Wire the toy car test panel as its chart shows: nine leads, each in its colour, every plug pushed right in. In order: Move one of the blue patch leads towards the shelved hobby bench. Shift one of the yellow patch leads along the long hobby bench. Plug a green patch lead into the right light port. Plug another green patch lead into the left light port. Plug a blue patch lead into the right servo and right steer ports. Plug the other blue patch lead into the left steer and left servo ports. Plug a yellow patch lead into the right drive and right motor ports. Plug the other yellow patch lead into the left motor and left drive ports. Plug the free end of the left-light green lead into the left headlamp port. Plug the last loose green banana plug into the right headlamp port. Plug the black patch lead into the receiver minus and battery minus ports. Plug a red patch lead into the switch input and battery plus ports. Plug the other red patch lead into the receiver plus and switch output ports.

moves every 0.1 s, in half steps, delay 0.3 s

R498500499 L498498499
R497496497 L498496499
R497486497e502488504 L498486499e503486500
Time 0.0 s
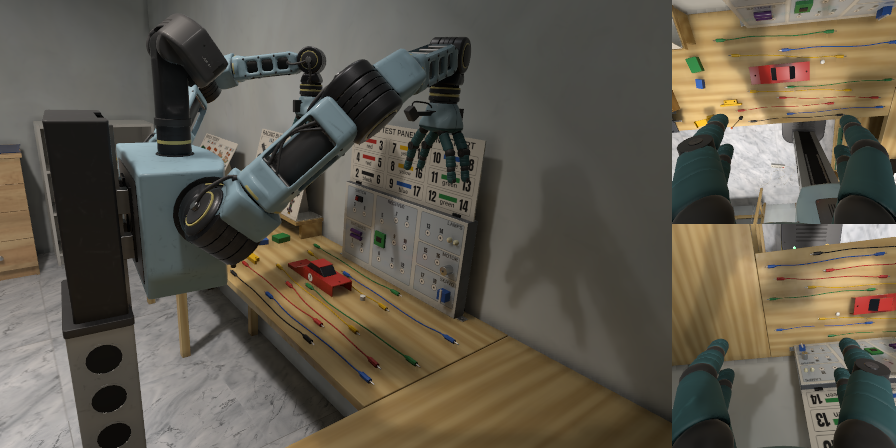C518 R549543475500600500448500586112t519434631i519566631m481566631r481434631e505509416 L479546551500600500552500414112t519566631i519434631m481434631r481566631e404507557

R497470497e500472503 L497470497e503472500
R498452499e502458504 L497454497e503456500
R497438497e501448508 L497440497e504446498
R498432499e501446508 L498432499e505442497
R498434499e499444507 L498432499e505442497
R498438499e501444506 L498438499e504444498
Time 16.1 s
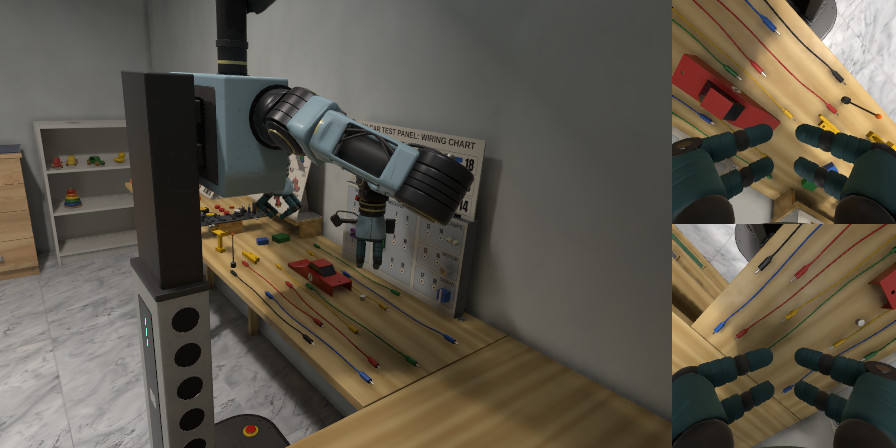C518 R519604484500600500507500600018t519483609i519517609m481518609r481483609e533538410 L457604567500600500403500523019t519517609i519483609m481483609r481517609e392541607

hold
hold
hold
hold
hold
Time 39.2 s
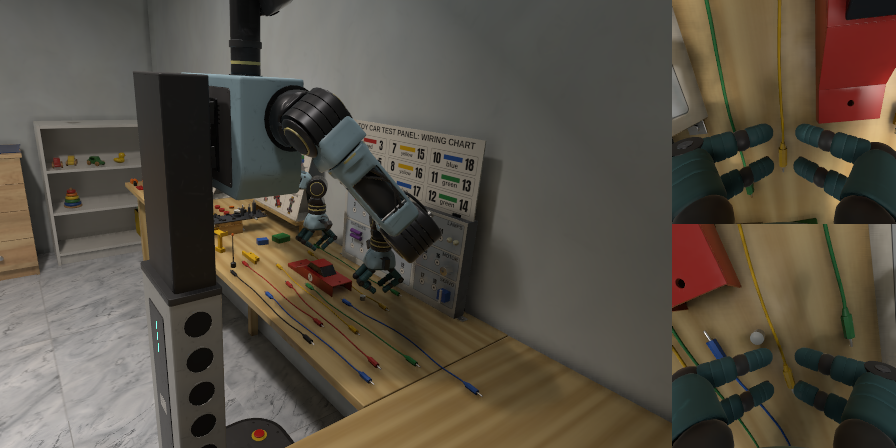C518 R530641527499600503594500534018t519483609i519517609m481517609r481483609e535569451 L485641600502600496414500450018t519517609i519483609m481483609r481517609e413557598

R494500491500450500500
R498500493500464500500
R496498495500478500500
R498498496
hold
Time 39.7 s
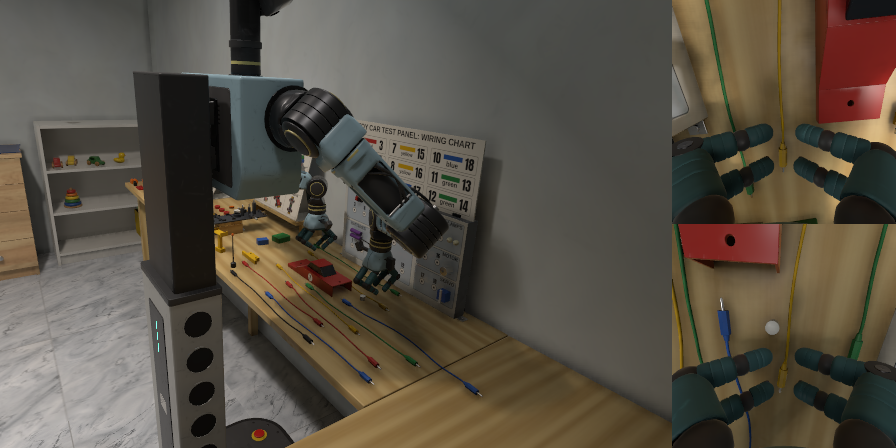C518 R529641526498600503574500567018t519483609i519517609m481517609r481483609e538567450 L485641600502600496414500450018t519517609i519483609m481483609r481517609e413557598

hold
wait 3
R501516498500504500500t500495500i500505500m500506500r500495500 L499514502501496498500
R501532498500508500500 L498532503501494498500
R501544498500510500500m500505500 L496542505
R498544499 L498542503500496500500
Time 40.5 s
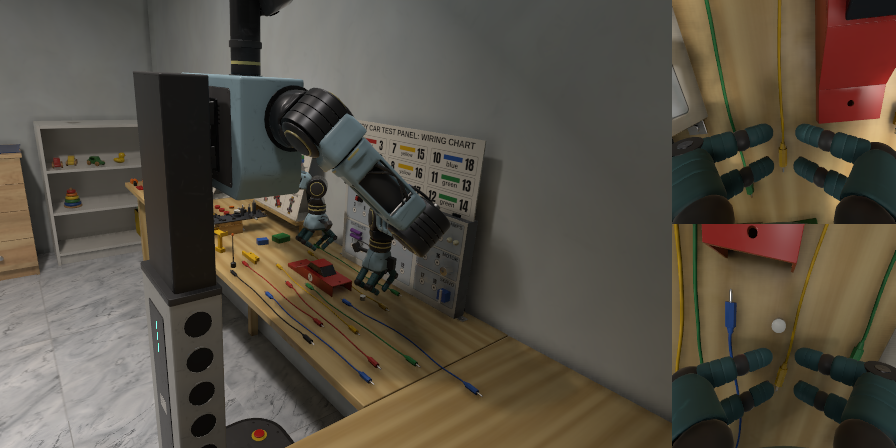C518 R529641525497600502568500574018t519483609i519517609m481517609r481482609e538567450 L485641600502600496414500450018t519517609i519483609m481483609r481517609e413557598

R498538499 L499538502
R500532497 L498532499
R500522497 L498522499
L498510499
hold
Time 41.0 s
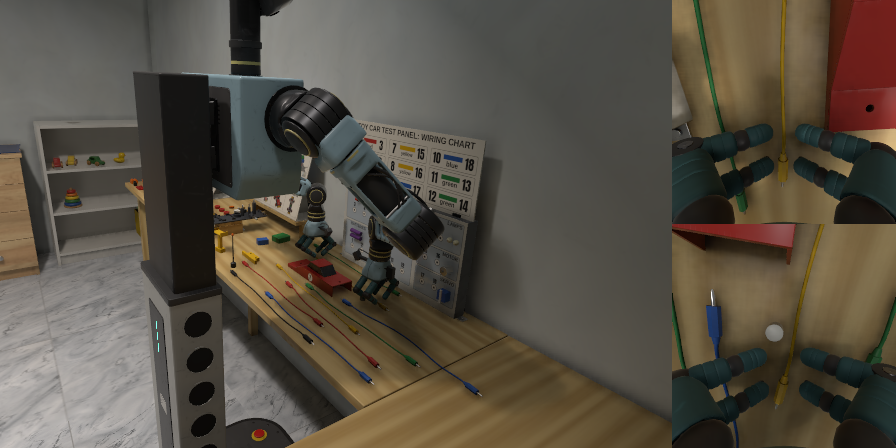C518 R529648526497600502571500571028t519478609i519522609m481522609r481478609e536569452 L485648601502600496415500447018t519517609i519483609m481483609r481517609e415559597

hold
Rm500500501r500500501 Lm500500501r500500501
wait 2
R498504499t500505500i500495500m500496501r500504501 L498502499t500495500i500505500m500504501r500496501
L498504499
Rt500505500i500495500m500496501r500504501 Lt500495499i500505500m500505500r500495500
Rt500505500i500495500m500496501r500504501 L498504499t500495499i500505500m500505500r500495500
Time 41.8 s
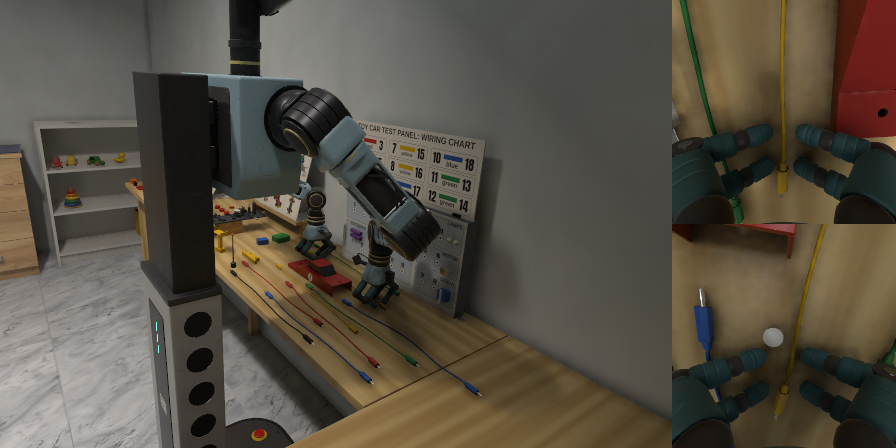C518 R529651525498600502571500570028t519478609i519522609m481522609r481478609e535570452 L485651601502600497415500447018t519517609i519483609m481483609r481517609e416561596

Rt500505500i500495500m500496501r500504501 Lt500495500i500505500m500504501r500496501
Rt500505500i500495500m500496501r500504501 Lt500495500i500505500m500504501r500496501
Rt500505500i500495500m500496501r500504501 L498502499t500495500i500505500m500499501r500501501
R500504497t500505500i500495500m500496501r500504501 Lt500496500i500505500
Rt500505500i500495500m500496501r500504501 Lt500499499i500502499m500502499r500498499
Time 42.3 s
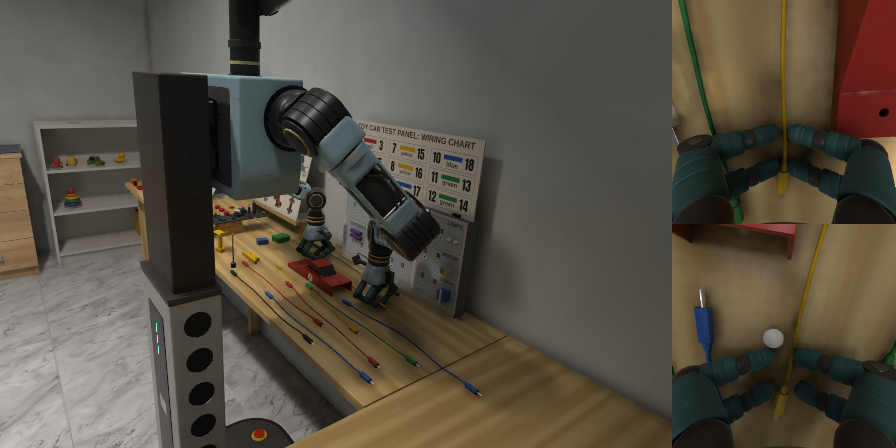C518 R529651526498600502571500571012t519486609i519515609m481516608r481484608e535570453 L485651601502600497415500447003t519509609i519490609m481490608r481510608e416561596

Rt500505500i500495500m500496501r500504501 Lt500498498i500503497m500504499r500496499
Rt500505500i500495500m500501501r500499501
Rt500505500i500495500 Lm500504499r500496499
Rt500505500i500494500 Li500503498
Rt500504499i500498499m500500501r500500501
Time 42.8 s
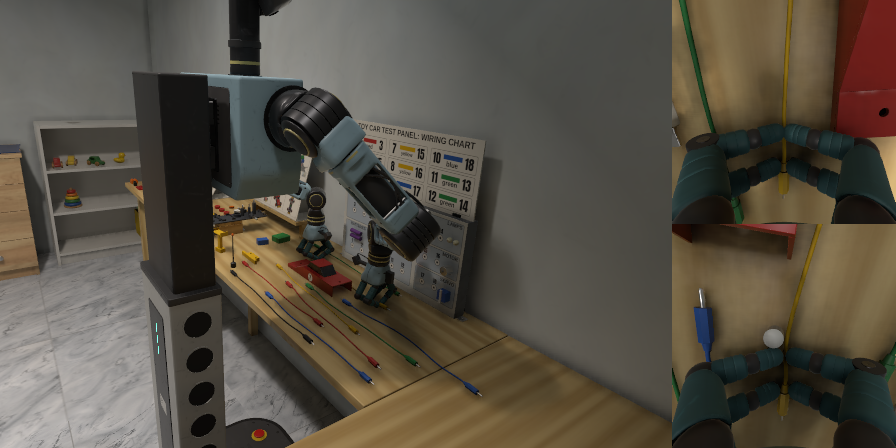C518 R529651526498600502571500571000t519492609i519509609m481512608r481488608e535570452 L485651601502600497415500447000t519507609i519493609m481490608r481510608e416561596

Rt500502498i500496497m500497499r500503499
Rt500503497i500495496m500495498r500505498
Rt500503497
hold
R500494497 L498492496
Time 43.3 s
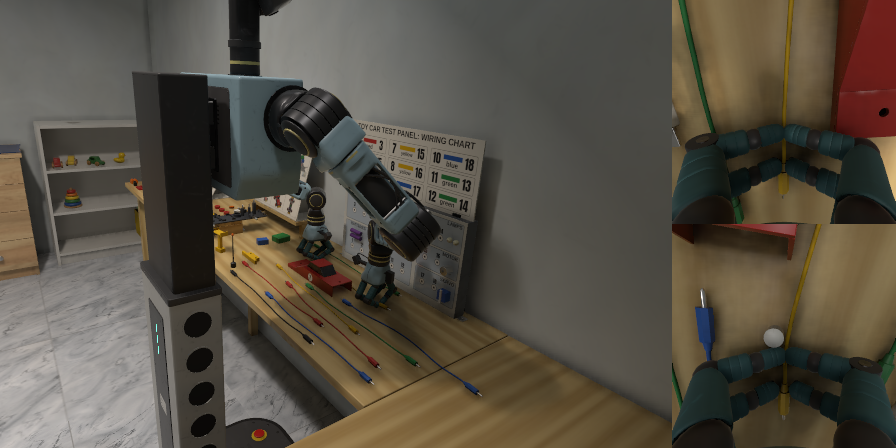C518 R529651526498600503571500571000t519495610i519508610m481512609r481488609e535570452 L485651601502600497415500447000t519507609i519493609m481491608r481509608e416561596

R498474499r500503499 L496472495r500497499
R499446502m500497499 L494446491m500503499
R496418505t500503498i500496498m500498499r500502499 L492418487t500499499i500502499r500498499
R495404504e526472495 L490404483
R495398504500502500500e528470496 L490396480t500498499r500497498
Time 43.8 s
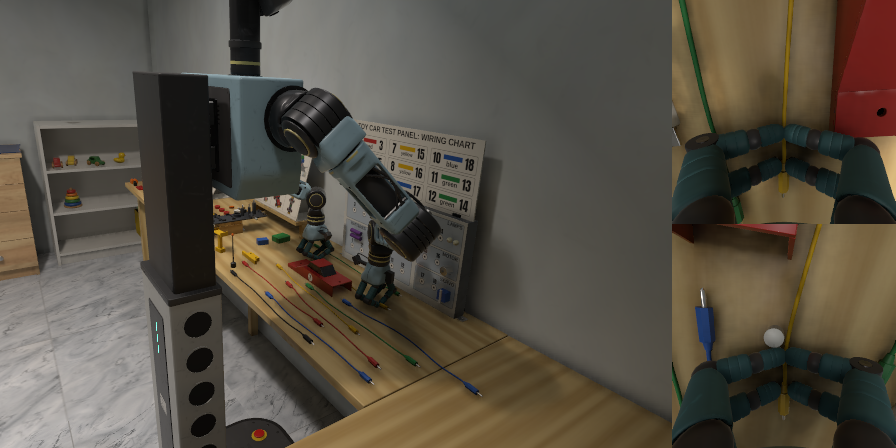C518 R529649526498600502571500571000t519495610i519508610m481511609r481489609e535569452 L484649601502600497415500447000t519507609i519493609m481491609r481509609e414559597

R490398497e526470494 L487398473
R482402487500504500500 L482402464
R468414466500506500500 L470414446
R450432439500512500500 L457432424i500503498
R435454416497516500500 L445452405499502502500
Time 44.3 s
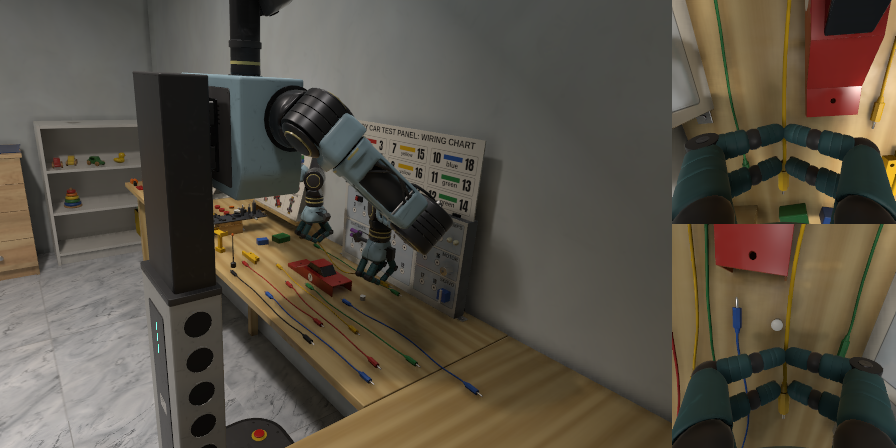C518 R528630526498600503571500570000t519495610i519508610m481511609r481489609e541564449 L483630597503600497415501447000t519507609i519493609m481491609r481509609e407551601

R424474400497518500500 L439470393499504502500
R419486391496518502500 L436484388498504503500
R418494388490520503500 L435490386498504506500
R417496387484520505500e487500441 L434494387495504511500e492506494
R417500387478520506500 L434496387491504516500e502514494
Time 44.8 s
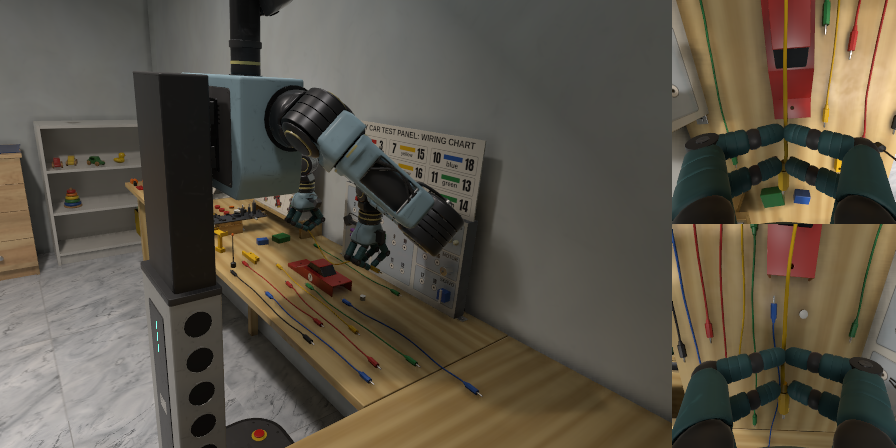C518 R519619515498600503577499564000t519495610i519508610m481511609r481489609e541562440 L475619584502600497415501448000t519507609i519493609m481491609r481509609e400547601

R425518396484518505500 L440516399
R439552411497514500500 L450552419499502502500
R460586433510510497500 L463586448503500492500
R478608459515506496500 L477608473507500488500
R492610477515502496500 L486610492505500489500
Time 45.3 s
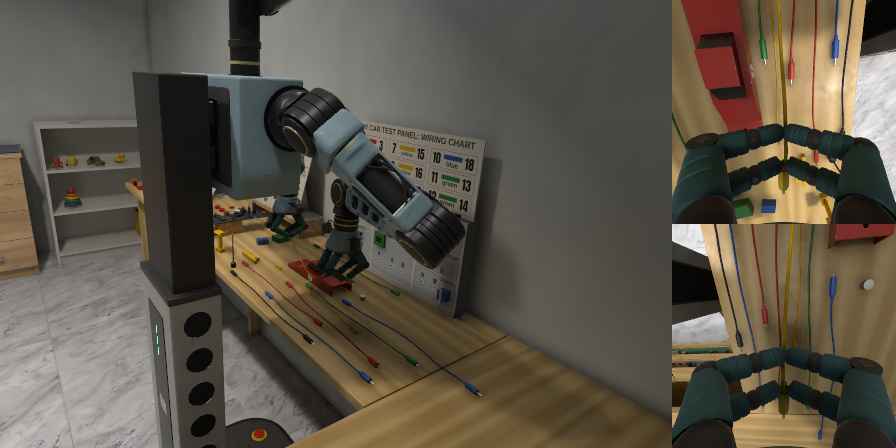C518 R501619491496600494585507552000t519495610i519508610m481511609r481489609e537563424 L461619560495600494414493450000t519507609i519493609m481491609r481509609e398550599

R499600487 L490600503
R504584491 L492584507
R504568491 L494568508
R504556491 L495556506
R501546491e496506505 L495544506
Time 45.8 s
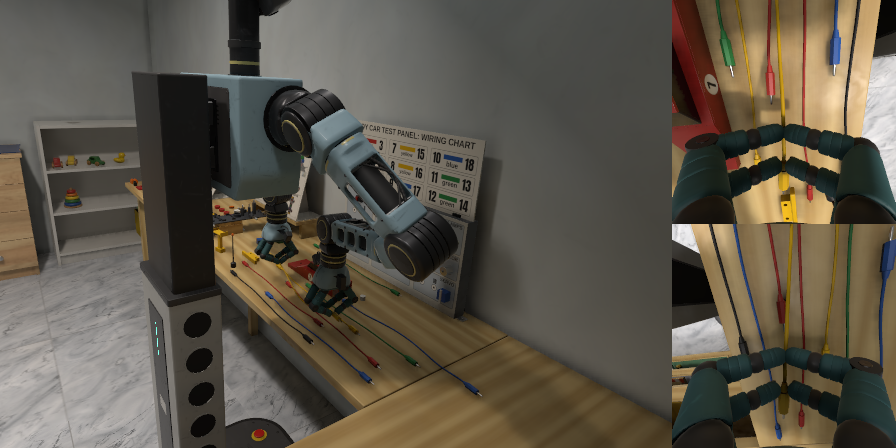C518 R498638484498600502587501550000t519495610i519508610m481511609r481489609e533564417 L457638556501600497413499450000t519507609i519493609m481491609r481509609e396555595

R500532493 L495532504
R501518496 L496518502
L497508500
hold
hold
